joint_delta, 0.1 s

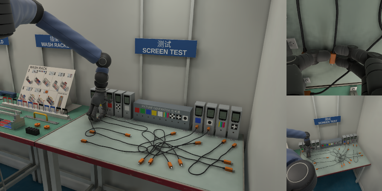R joints 96 -10 126 105 62 -3 33, 641 -471 5, 1 13 -99, -81 59 7, 8, tips 0 -19 158, 15 9 160, -15 13 160. Torso joints 768. Base. Camera -601 -589 543, 95 -12 -30, -12 -99 2

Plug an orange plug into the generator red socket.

R500501500498501503500492t500508497i500495497m500492497 B500500500
